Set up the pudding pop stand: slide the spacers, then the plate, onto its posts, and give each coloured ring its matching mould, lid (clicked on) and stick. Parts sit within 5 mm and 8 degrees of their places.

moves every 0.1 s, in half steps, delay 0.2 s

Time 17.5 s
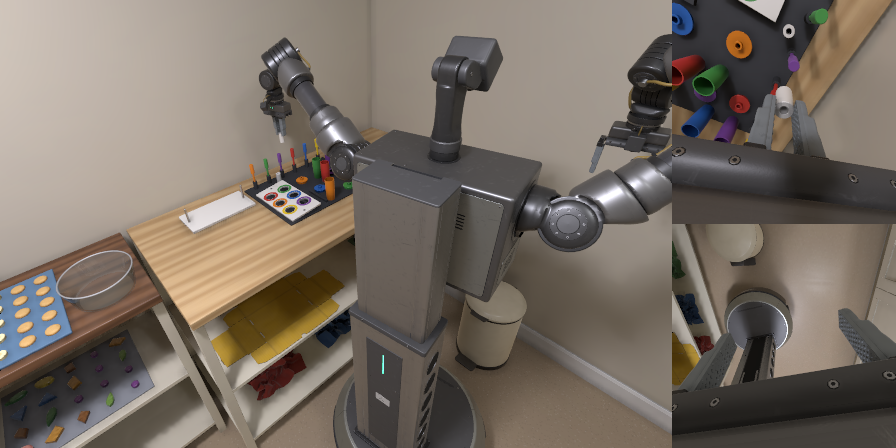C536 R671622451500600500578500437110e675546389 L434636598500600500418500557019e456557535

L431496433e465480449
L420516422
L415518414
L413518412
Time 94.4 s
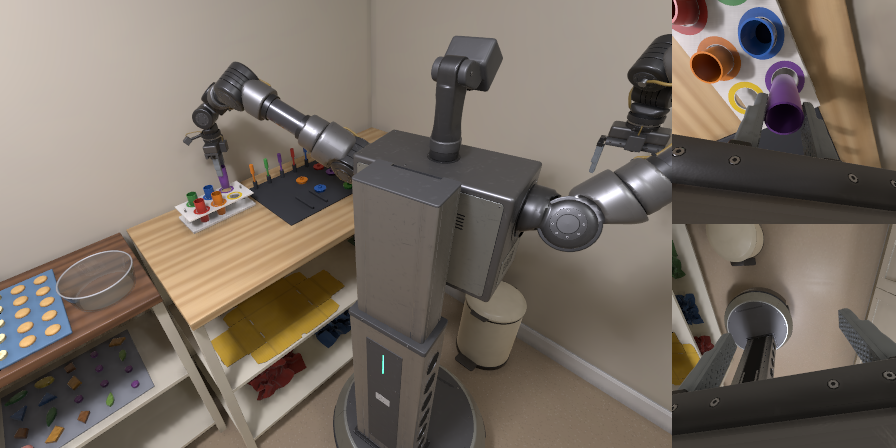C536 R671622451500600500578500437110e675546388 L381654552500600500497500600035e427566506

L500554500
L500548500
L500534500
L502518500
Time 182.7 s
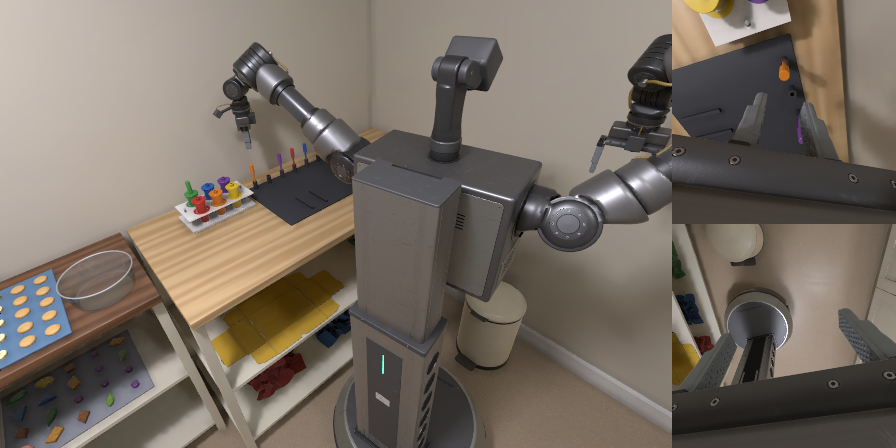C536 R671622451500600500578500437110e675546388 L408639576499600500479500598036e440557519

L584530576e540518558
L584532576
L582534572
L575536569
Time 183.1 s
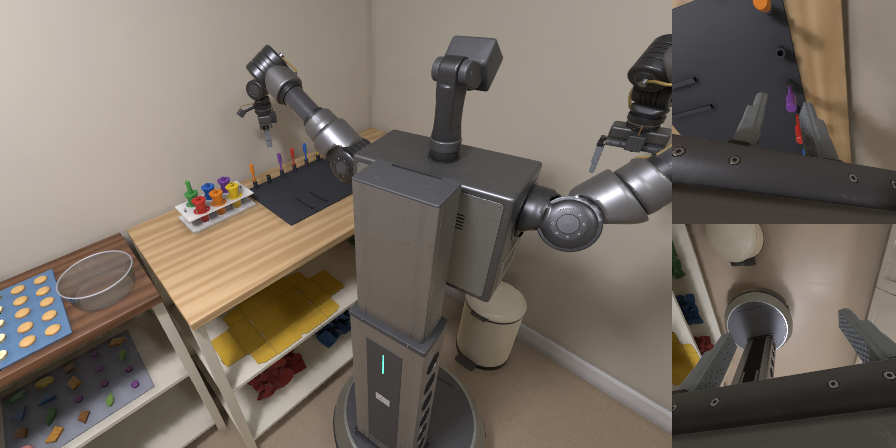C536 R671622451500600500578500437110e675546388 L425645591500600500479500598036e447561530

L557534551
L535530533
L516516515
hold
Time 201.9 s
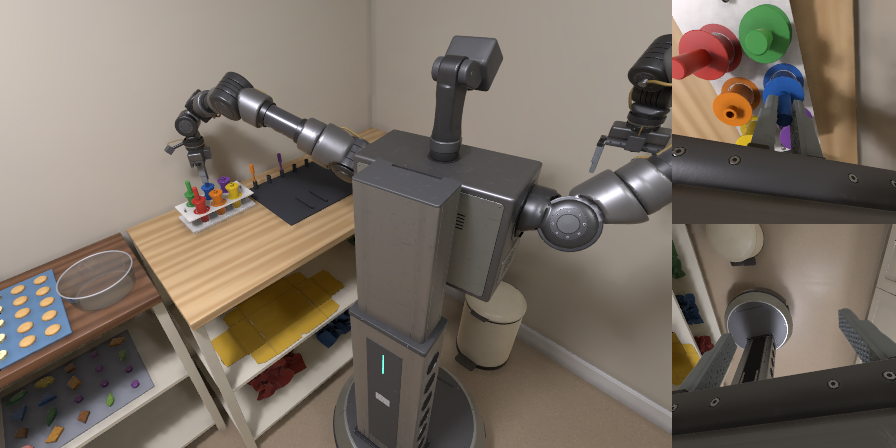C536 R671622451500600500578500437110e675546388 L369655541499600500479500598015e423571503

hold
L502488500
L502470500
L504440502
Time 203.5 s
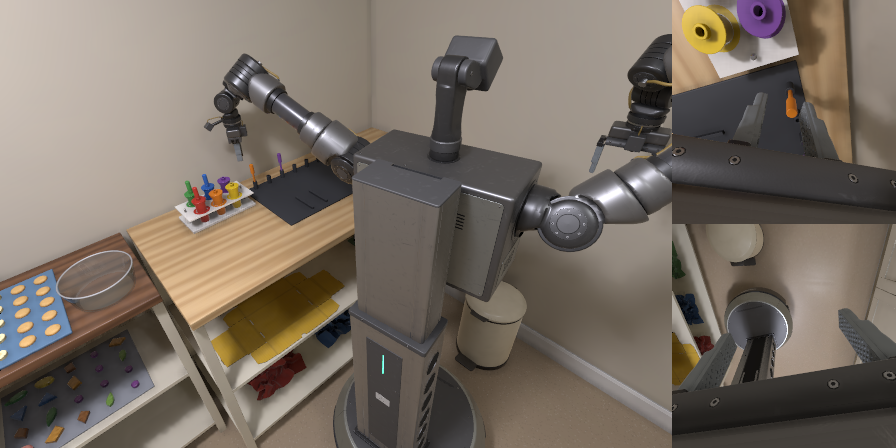C536 R671622451500600500578500437110e675546389 L399648569499600500479500598036e433562514

L509514509
hold
hold
hold
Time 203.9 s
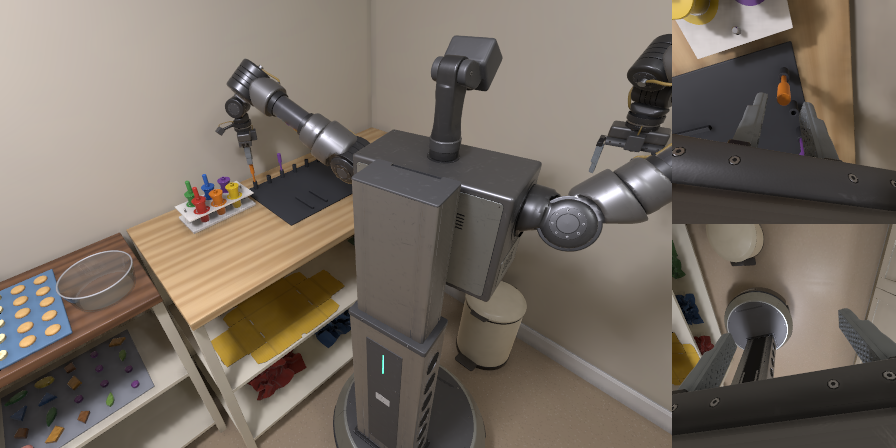C536 R671622451500600500578500437110e675546389 L404654573499600500479500598036e433566518

L500514500
L500530500
L500542500502500498500
L500542500
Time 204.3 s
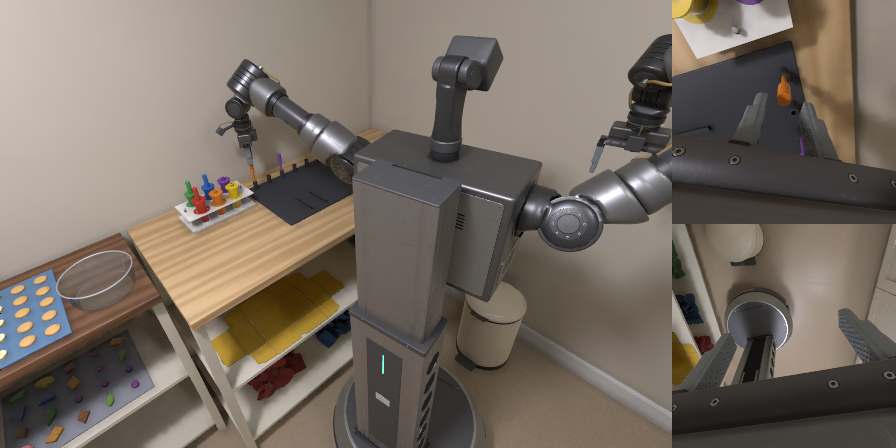C536 R671622451500600500578500437110e675546388 L404655573499600500479500598036e432567518

L500534500
L500522500
L500512500
hold
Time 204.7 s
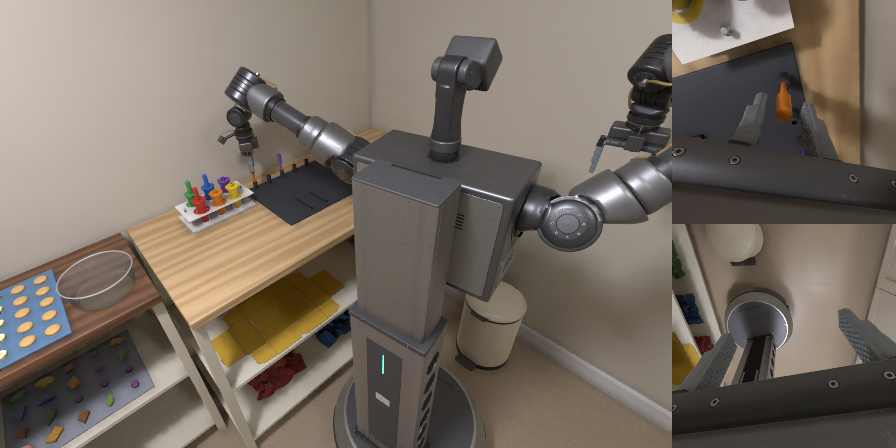C536 R671622451500600500578500437110e675546388 L404663573500600501479500598036e430571518

hold
L500498500500500500475
hold
hold
hold
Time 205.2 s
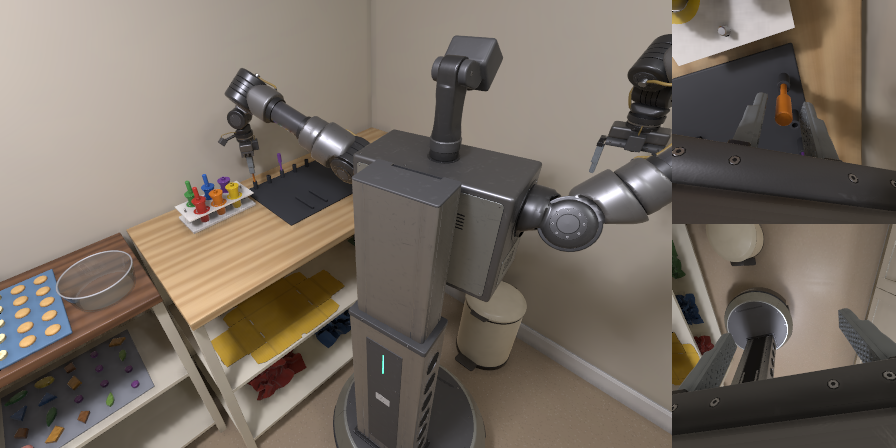C536 R671622451500600500578500437110e675546388 L404664574500600501479500598036e430572518

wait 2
L500496498500500500494
L500482498500500500504
L500462500
L500434500
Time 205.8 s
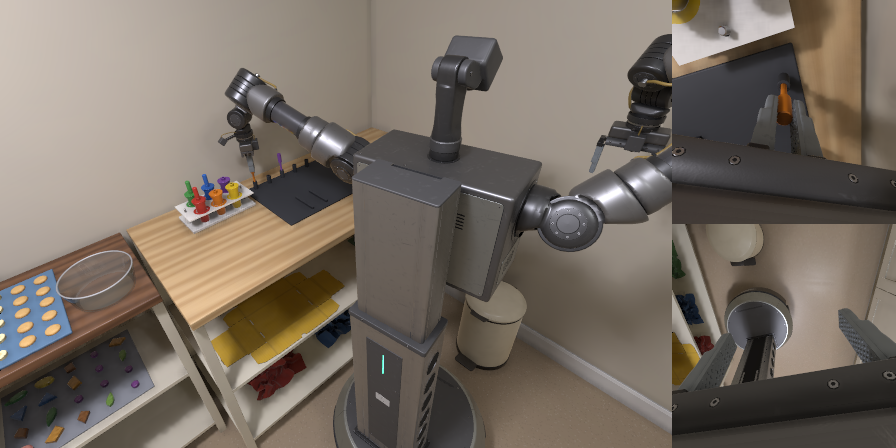C536 R671622451500600500578500437110e675546389 L404664573500600500479500598015e430572518

L500416496
L492420481
L482438462
L466452437
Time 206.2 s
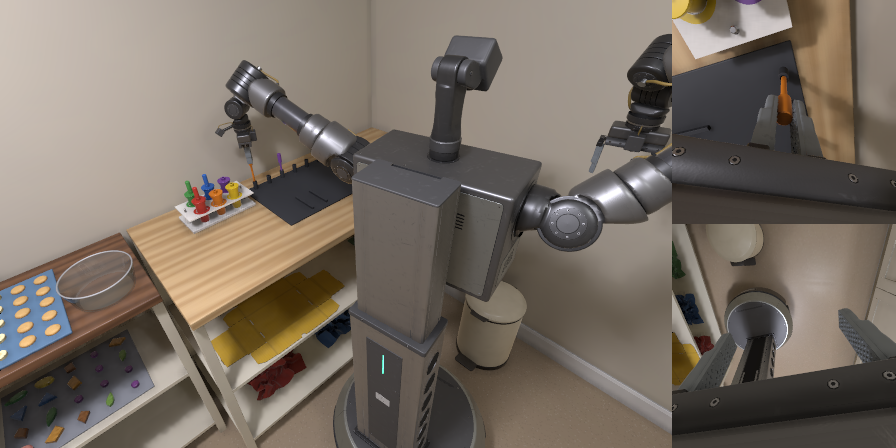C536 R671622451500600500578500437110e675546389 L404655574500600501479500598015e433566517

L454454418
L448456405
L448456401
L448460401
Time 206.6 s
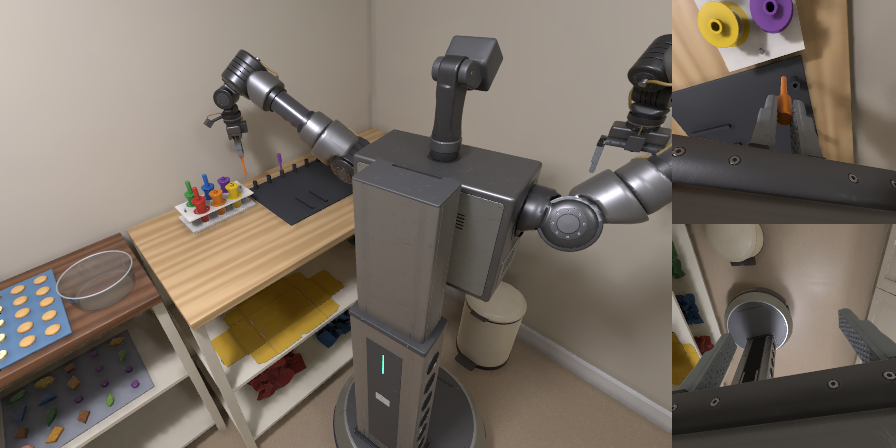C536 R671622451500600500578500437110e675546389 L398642563500600501479499598015e433558508

L448462401
L448474403
L451486408
L463504431
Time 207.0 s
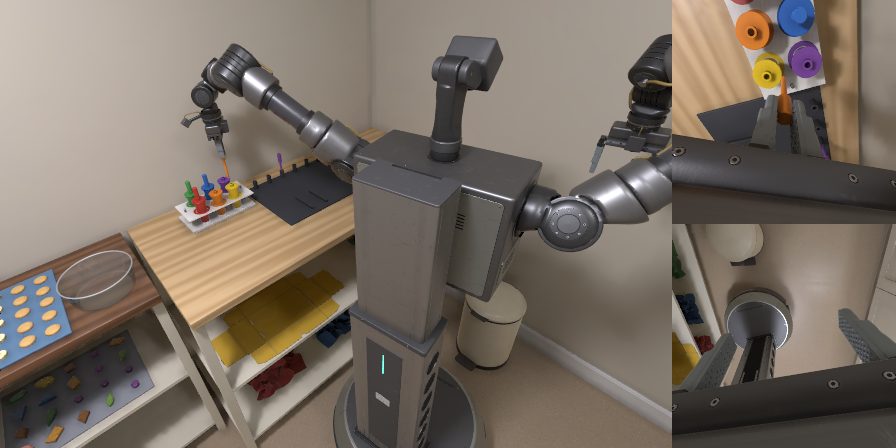C536 R671622451500600500578500437110e675546389 L389634546500600501479499598015e431552495

L478516460
L491516487
L498508498
hold
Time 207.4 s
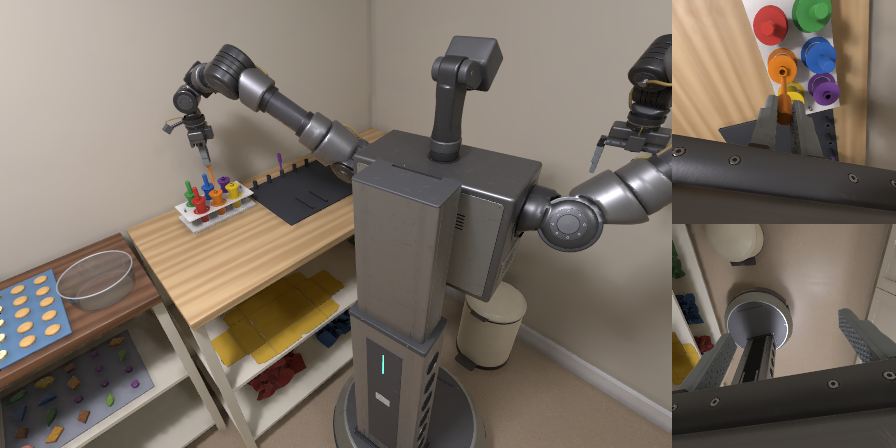C536 R671622451500600500578500437110e675546389 L380633529501600501479499598015e430552487

hold
hold
hold
L500506500498500502500
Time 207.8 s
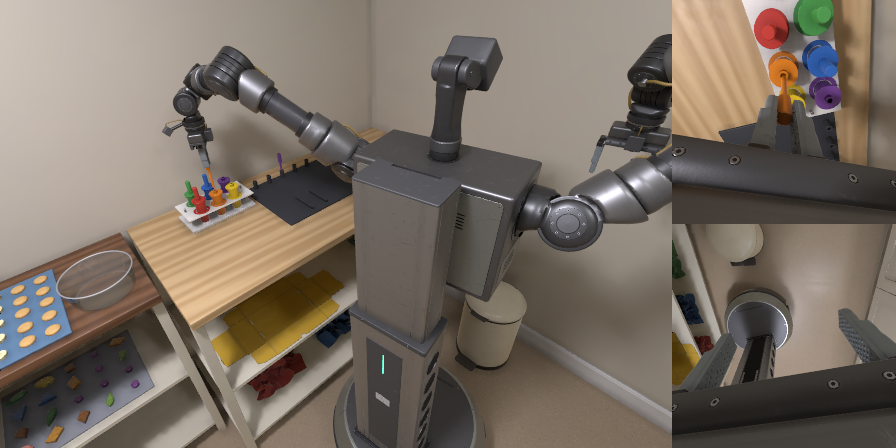C536 R671622451500600500578500437110e675546388 L380634529500600500479500598015e429552487

L502510502
L502514502
L500516500
L500516498
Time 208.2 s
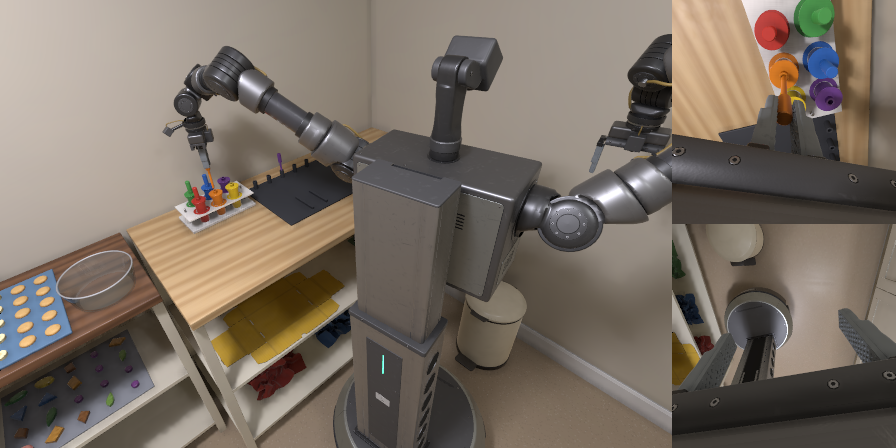C536 R671622451500600500578500437110e675546389 L380635529499600500479500598015e429553487

L500516498
L500510500
hold
hold
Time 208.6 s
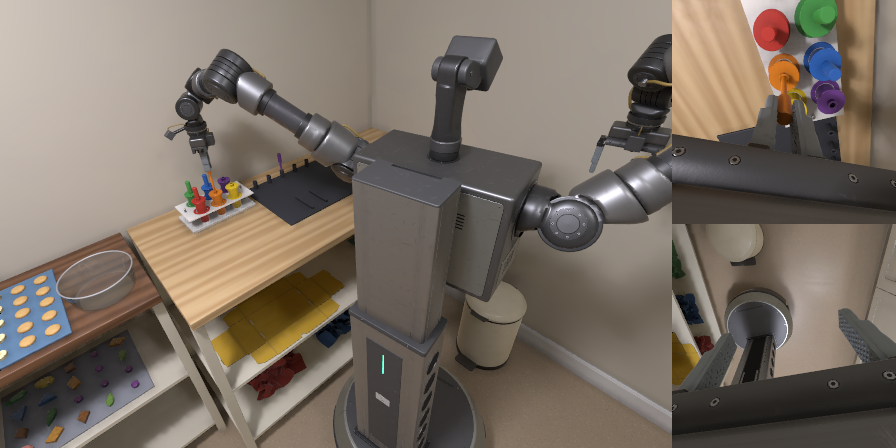C536 R671622451500600500578500437110e675546389 L380638529499600500479500598015e428554486

hold
L500516500
L500532500
L500550500
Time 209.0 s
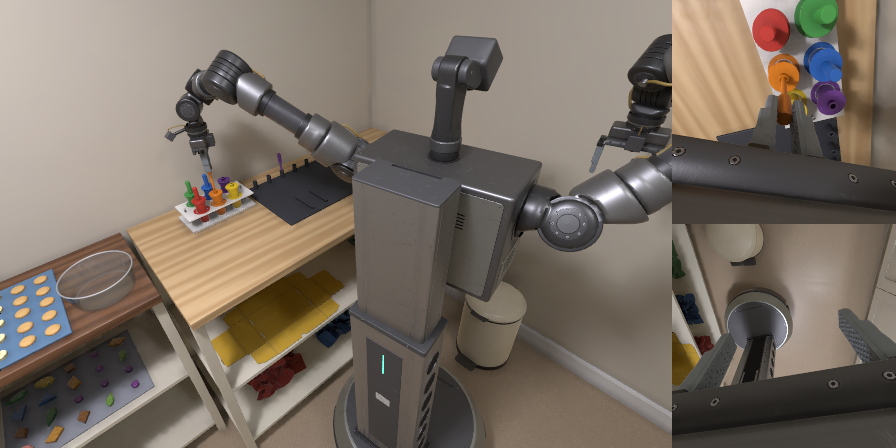C536 R671622451500600500578500437110e675546389 L380639529499600500479500598015e428554486

L500556500
L500556500
L500548500
L500536500
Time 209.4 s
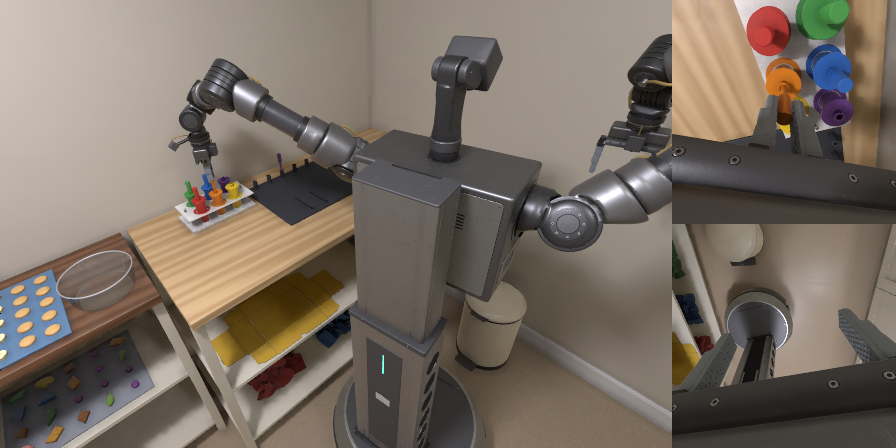C536 R671622451500600500578500437110e675546388 L380647529500600500479500598015e425559485

L500522500
L500510498
hold
hold
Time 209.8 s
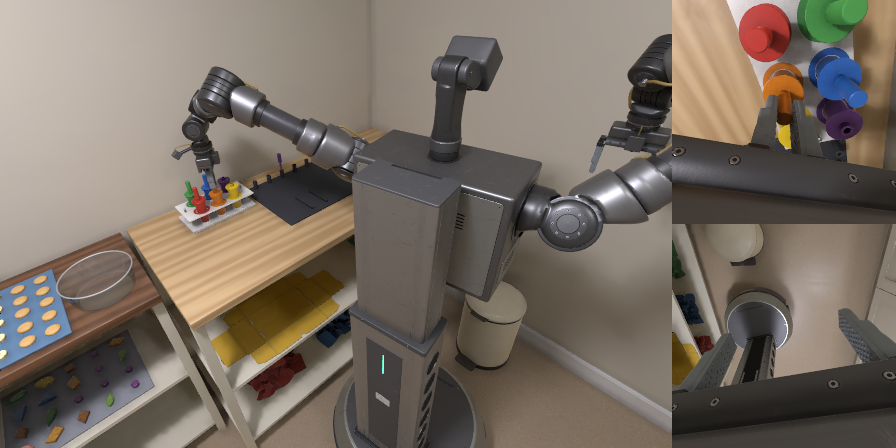C536 R671622451500600500578500437110e675546388 L380655529500600500479500598015e422563485

L500500500
hold
L500500500500500500521
hold
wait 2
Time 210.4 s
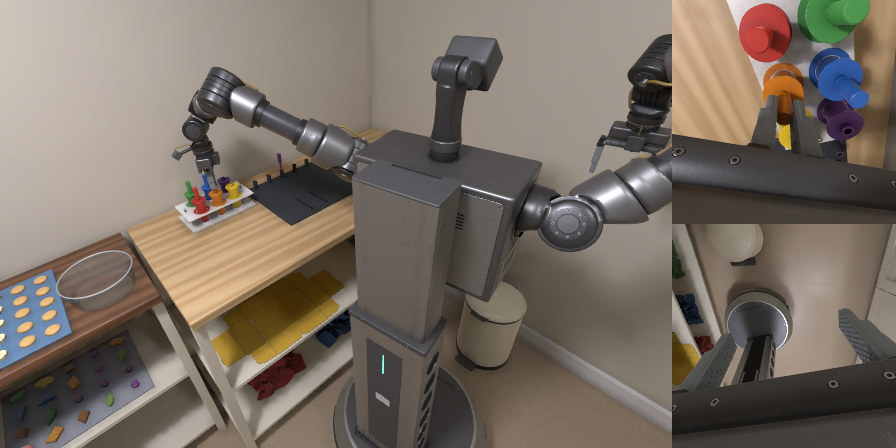C536 R671622451500600500578500437110e675546388 L380655529499600500479500598020e422563485

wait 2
L500490500
L500472500
L504444504
L509412511
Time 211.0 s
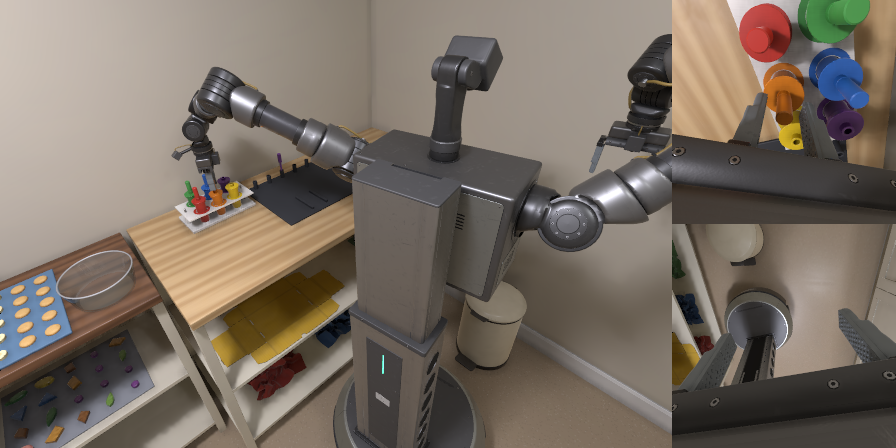C536 R671622451500600500578500437110e675546389 L380655529499600500479500598036e422563485

L523398528
L539404548
L553430571
L563464586
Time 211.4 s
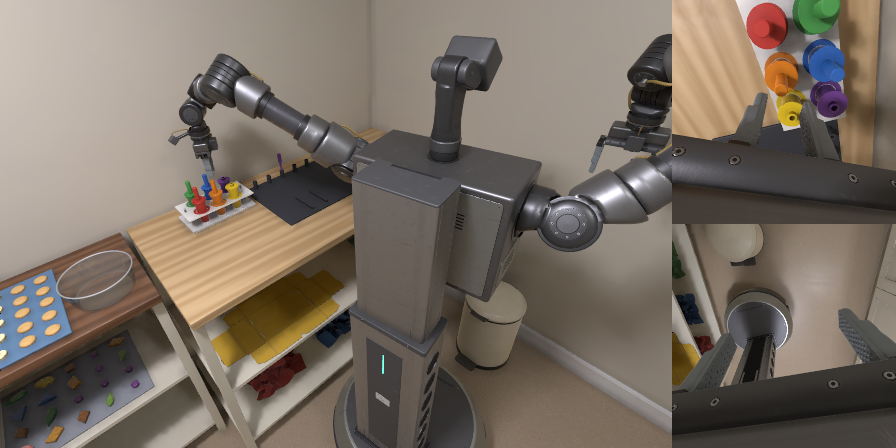C536 R671622451500600500578500437110e675546389 L381643530499600500479500598036e427555487

L568496594
L570518595
L568530594
L568536594
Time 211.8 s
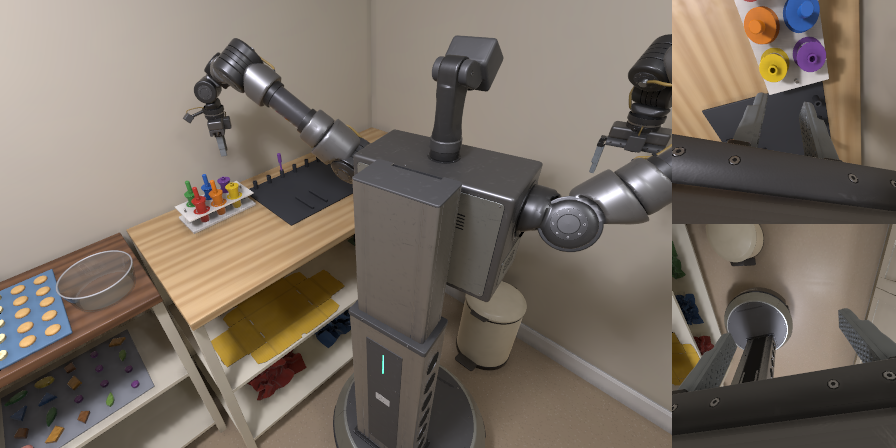C536 R671622451500600500578500437110e675546389 L393631547499600499479500598036e434550496

L570540593
L568540592
L568542592
L568542592
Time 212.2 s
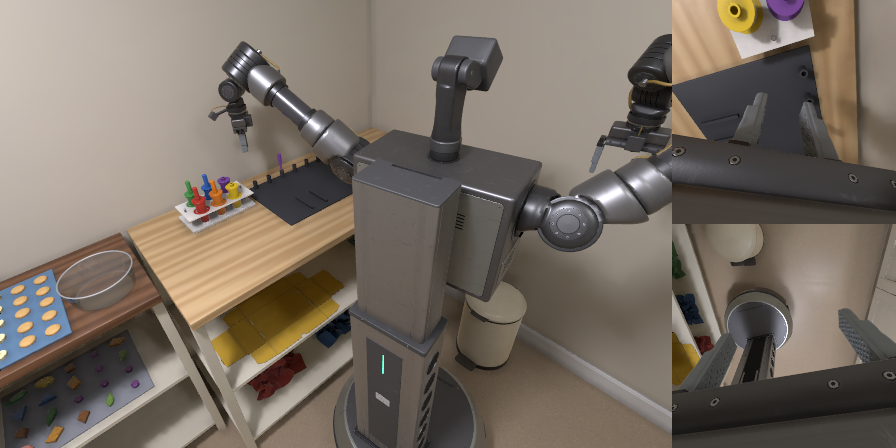C536 R671622451500600500578500437110e675546388 L407638565499600499479501598036e436554509

L568544592
L565546588
L556546575
L537540551
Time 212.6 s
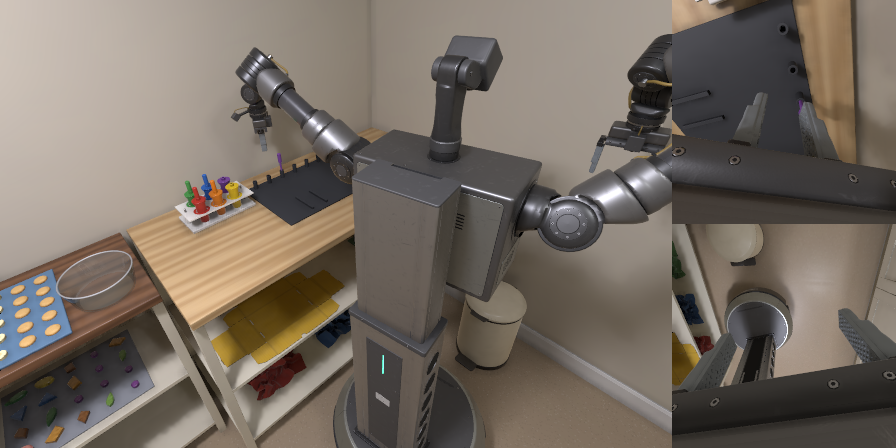C536 R671622451500600500578500437110e675546388 L419645581499600499479501598036e441561524

L521528528
hold
hold
hold
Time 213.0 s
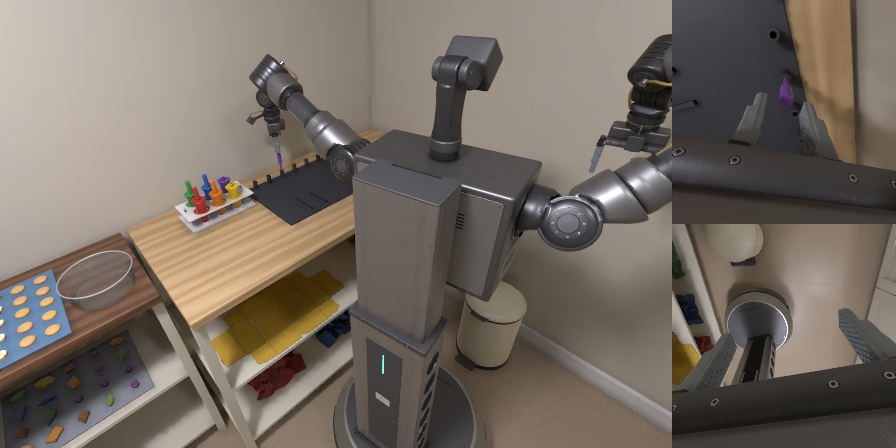C536 R671622451500600500578500437110e675546389 L429654594499600499479501598036e445568534

hold
L500514502
L500528502
L500540502500500498500
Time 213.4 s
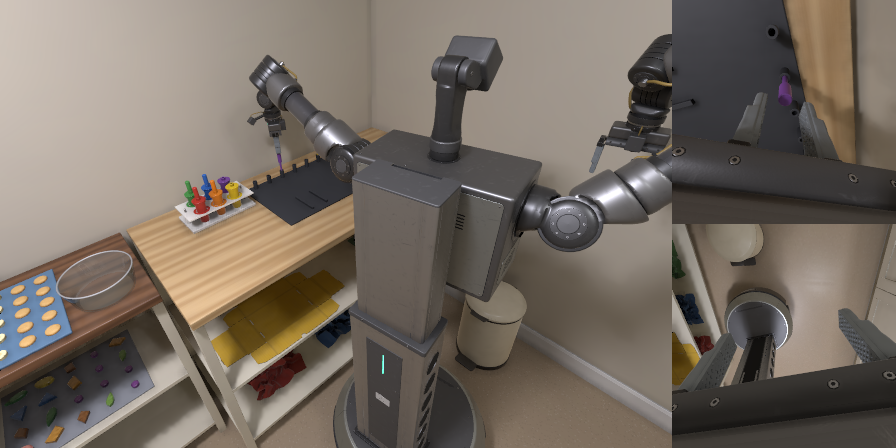C536 R671622451500600500578500437110e675546389 L429654595499600500479500598036e445568534

L498540500
L500534500
L500522500
L500510500
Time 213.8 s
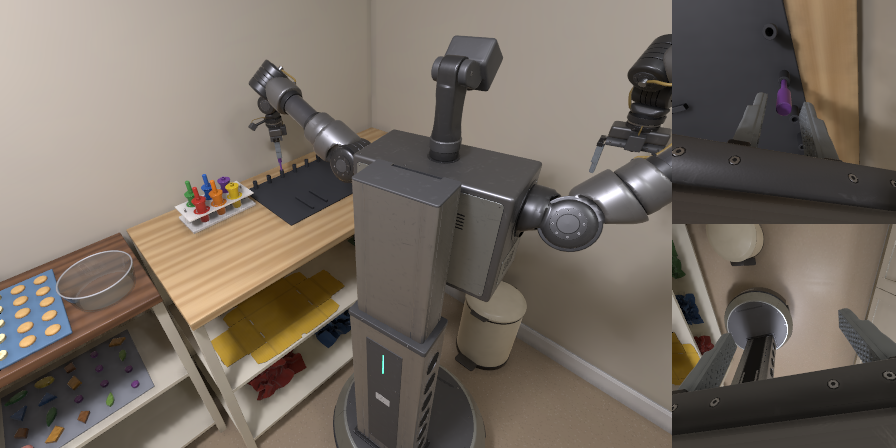C536 R671622451500600500578500437110e675546388 L429661595500600500479500598036e444572535

hold
hold
L500500500500500500475
hold
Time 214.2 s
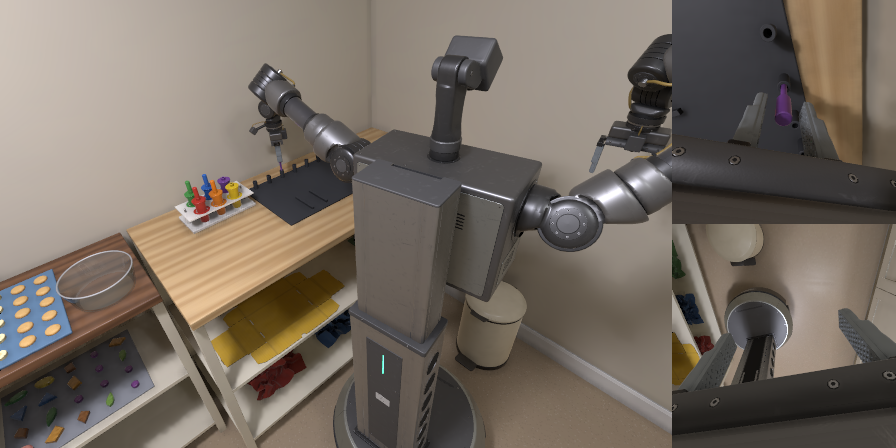C536 R671622451500600500578500437110e675546388 L429664595500600500479500598036e443574535

hold
hold
hold
hold
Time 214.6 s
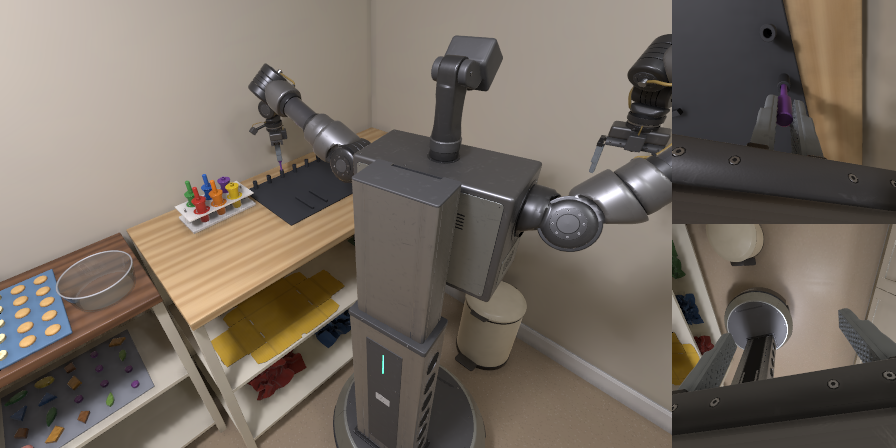C536 R671622451500600500578500437110e675546388 L429664595500600500479500598015e443574536

L500496500500500500494
L500482500500500500504
L500462500
L500434498
L500416496
L486422485
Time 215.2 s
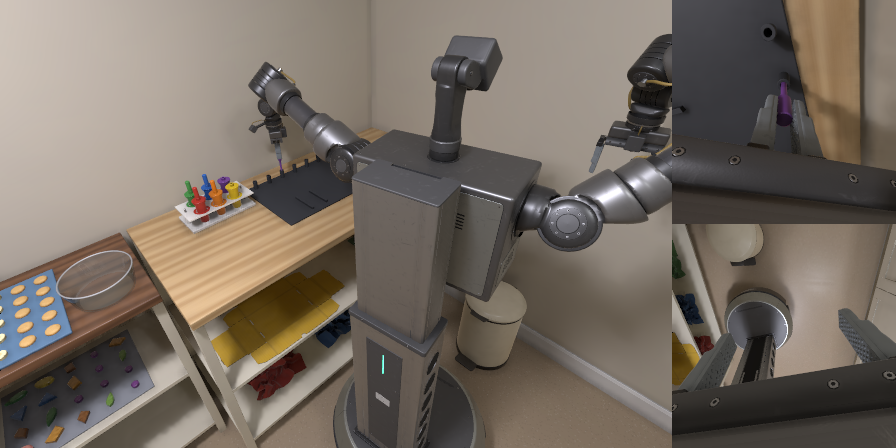C536 R671622451500600500578500437110e675546389 L429661595500600500479500598015e444572535

L469444471
L445460453
L427466437
L418468426
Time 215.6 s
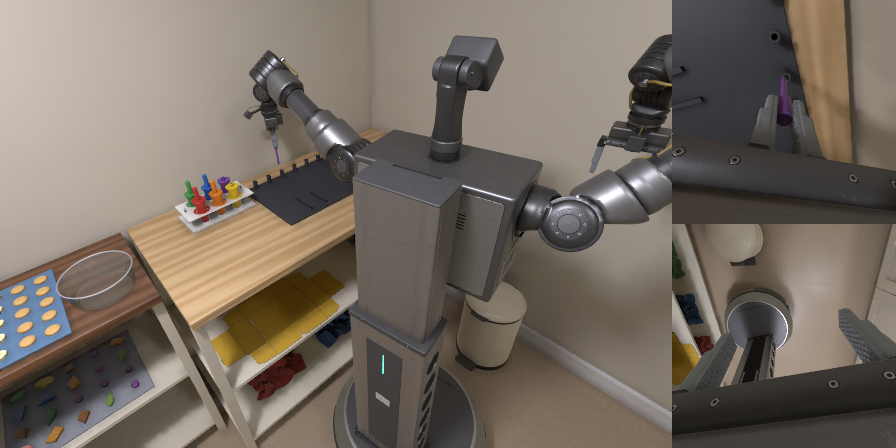C536 R671622451500600500578500437110e675546389 L427647592500600500479500598015e446564532

L418470422
L416470422
L416472424
L416474424
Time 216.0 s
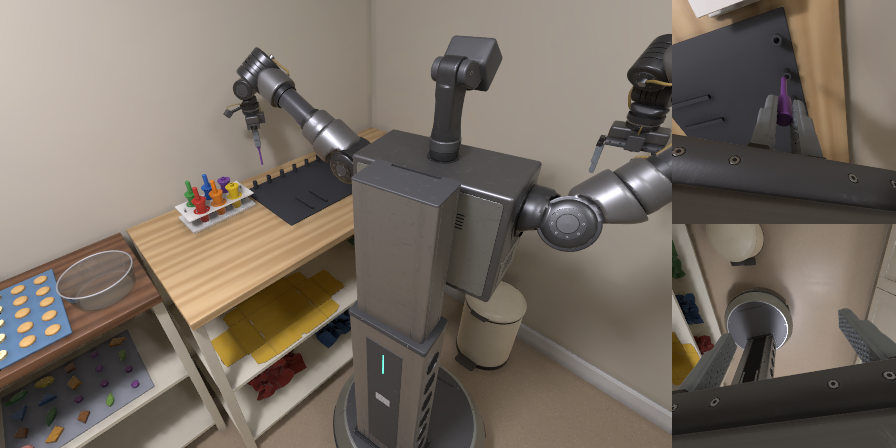C536 R671622451500600500578500437110e675546389 L411640579501600500479500598015e440560521

L416476424
L416478424
L420484428
L440496444
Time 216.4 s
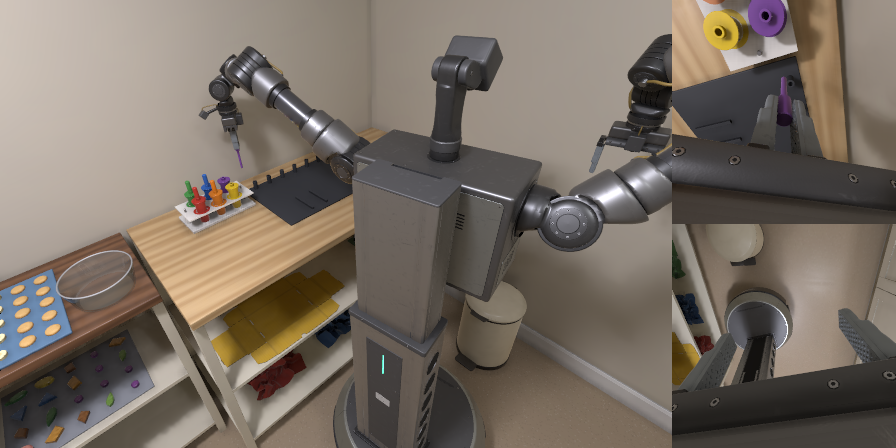C536 R671622451500600500578500437110e676546388 L394635564501600500479500598015e436558513

L460506464
L480508484
hold
hold
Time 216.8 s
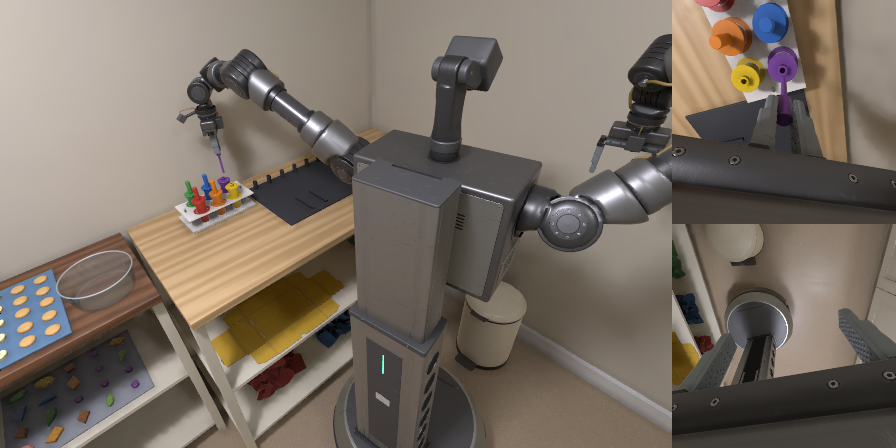C536 R671622451500600500578500437110e675546388 L382634553501600500479500598015e433559510

hold
hold
L500504498
L502510498502500502500
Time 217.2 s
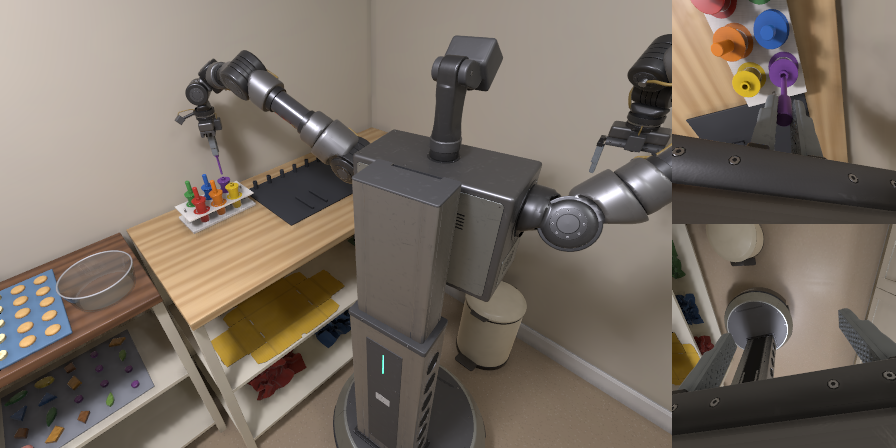C536 R671622451500600500578500437110e675546388 L381634552500600500479500598015e432559510

L502514498
L502516500
L500516500
L500516500
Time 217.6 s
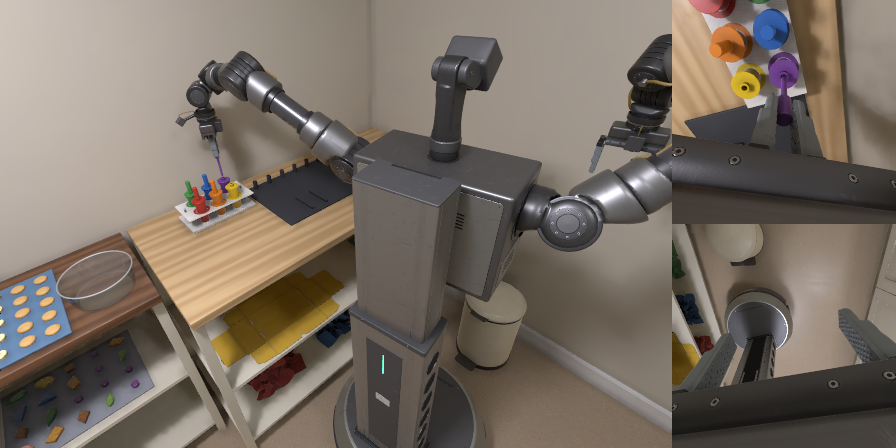C536 R671622451500600500578500437110e675546389 L381636552500600500479500598015e431559507

hold
L500504500
hold
hold
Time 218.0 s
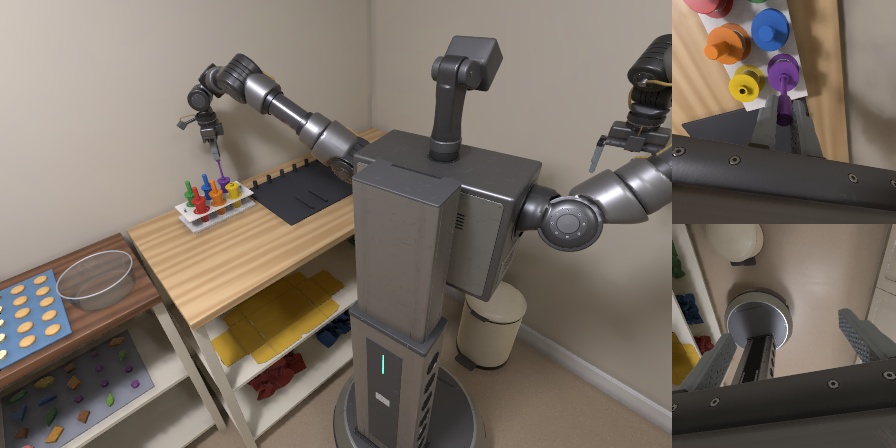C536 R671622451500600500578500437110e675546389 L381639552499600501479499598015e430561507

L500514500
L500532500
L500550500
L500558500
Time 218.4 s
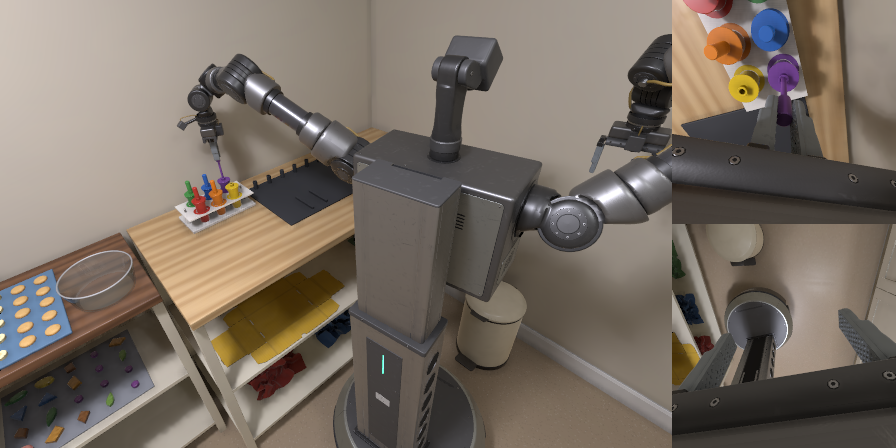C536 R671622451500600500578500437110e675546389 L381639552499600501479499598015e430561507

L500556500
L500548500
L500534500
L500522500
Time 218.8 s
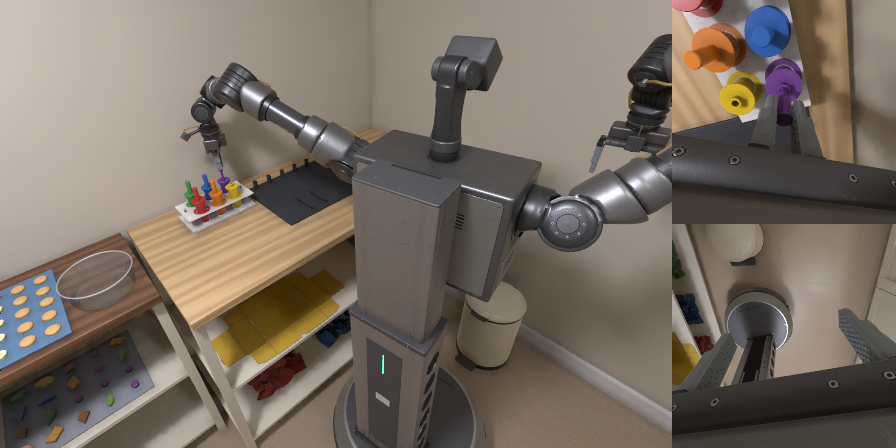C536 R671622451500600500578500437110e675546388 L381650552500600501479499598015e426567506

L500510500
hold
hold
hold
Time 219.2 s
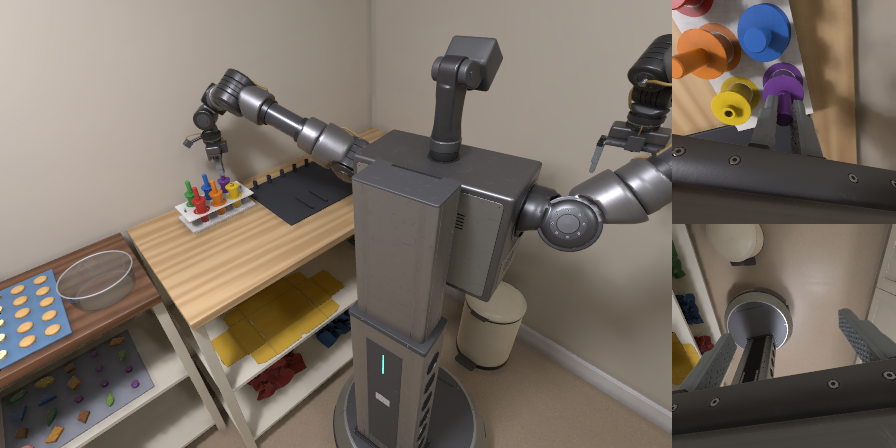C536 R671622451500600500578500437110e675546388 L381655552499600501479499598015e424569505

L500500498500500500521
hold
hold
hold
L500490500
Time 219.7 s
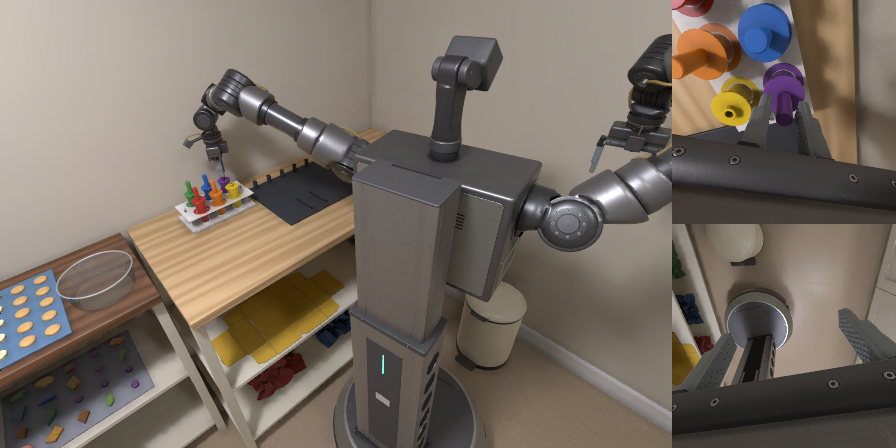C536 R671622451500600500578500437110e675546388 L381655552499600501479499598033e424569505

L500472500
L504446504
L511416507
L524400518
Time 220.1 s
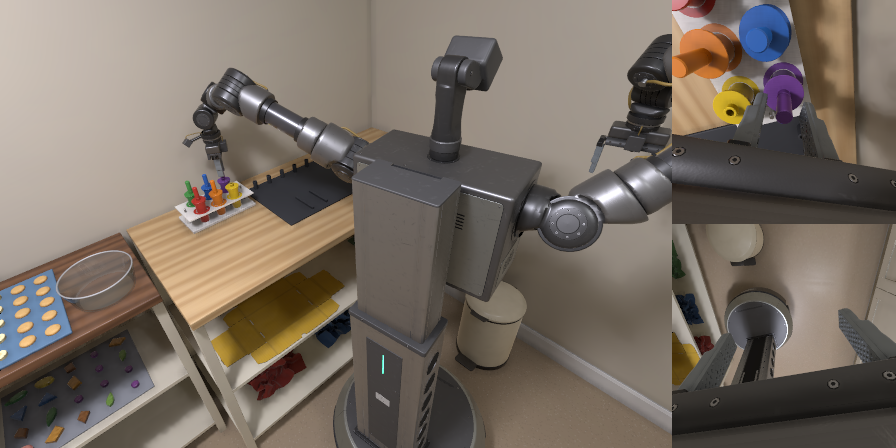C536 R671622451500600500578500437110e675546389 L381653552499600501479499598036e425568505

L540402534
L558420553
L573448567
L582476574
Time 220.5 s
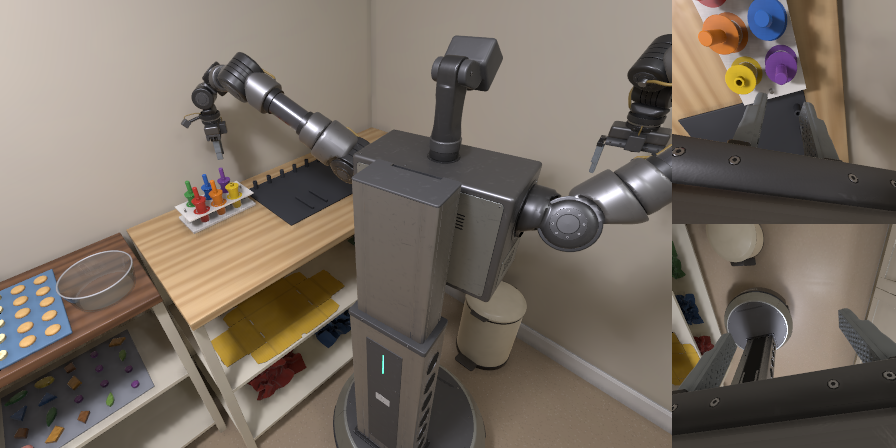C536 R671622451500600500578500437110e675546389 L384638554499600501479499598036e432559508

L586498576e534488537
L586514576
L586522576
L586528578
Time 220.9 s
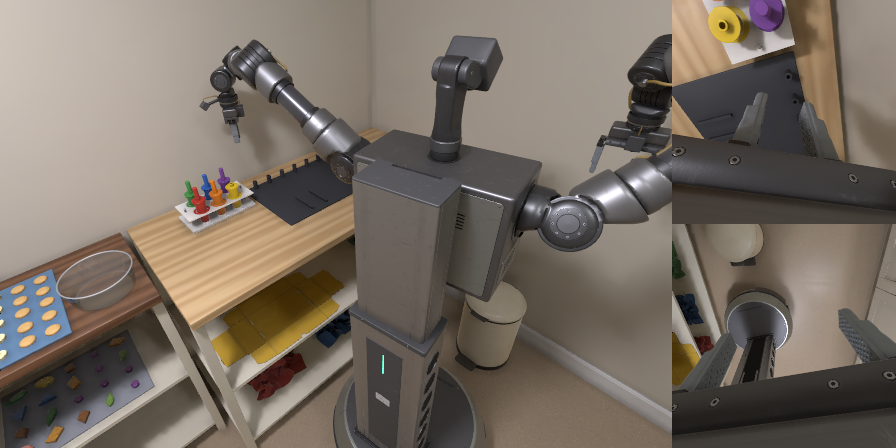C536 R671622451500600500578500437110e675546389 L401629569499600500479500598036e440554516

L584528576
L584528576
L586528576
L586528576
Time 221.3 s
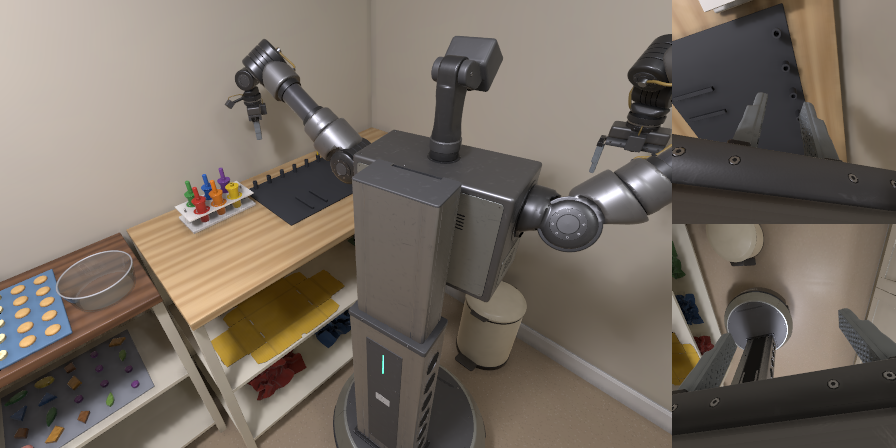C536 R671622451500600500578500437110e675546388 L418634584499600500479500598036e446556525

L586528576
L584528576
L584528576
L584528576
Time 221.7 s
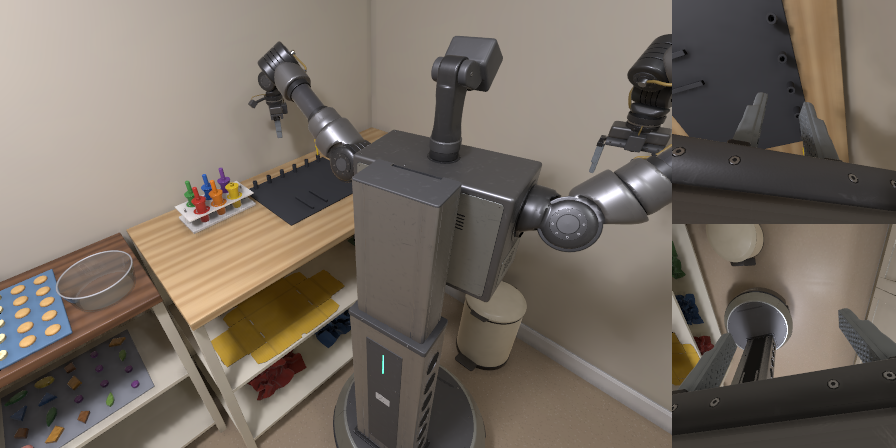C536 R671622451500600500578500437110e675546388 L435640599499600500479500598036e455560536

L586530576
L584532576
L582534574
L567534562
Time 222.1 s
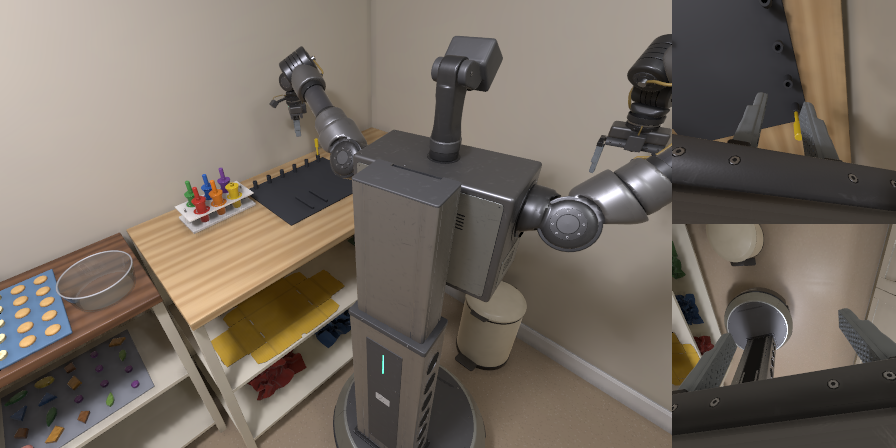C536 R671622451500600500578500437110e675546388 L452646614499600500479500598036e468567549

L547530544
L524520524
L509510509
hold
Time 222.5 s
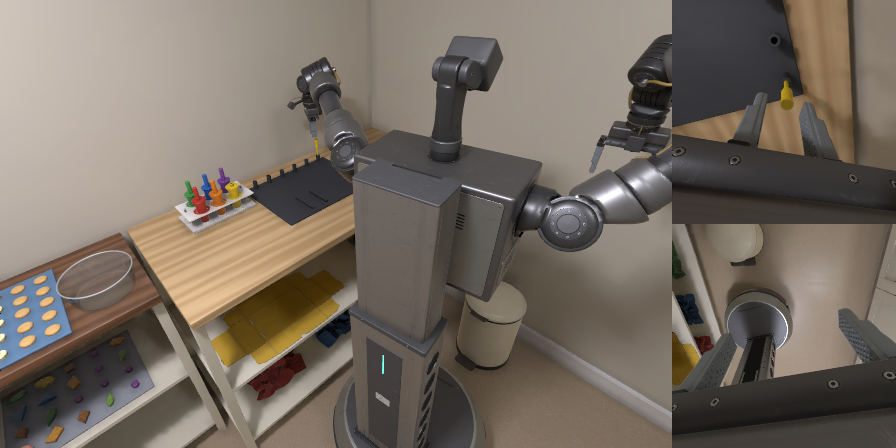C536 R671622451500600500578500437110e675546388 L466653626499600500479500598036e481577558

hold
L500498500
hold
hold
